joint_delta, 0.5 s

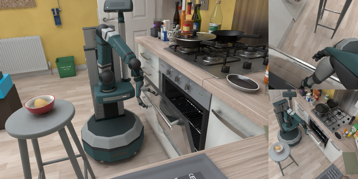R joints -24 -1 125 35 132, 478 203 679, 43 68 -59, 0 -65 -76, 80, tips 16 2 125, 21 97 126, 4 97 126. Torso joints 225. Camera 1440 -146 1255, -87 22 -44, 27 96 -5

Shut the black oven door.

R407554411537578513t498487498i500500500m500500500
